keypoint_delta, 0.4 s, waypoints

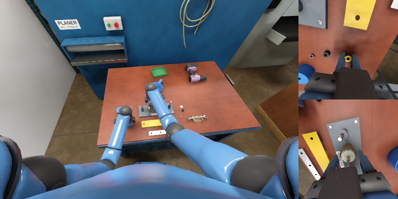R 14 769 470, 1 100 -1, -11 1 99, 62. L -146 827 330, 0 100 0, 11 0 -99, 21. Base. Head 0 55. Camera 845, 0 82 57, 100 0 0

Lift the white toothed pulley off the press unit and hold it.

R500506500500501500500500500 L500504500498500521502500480 B500500500
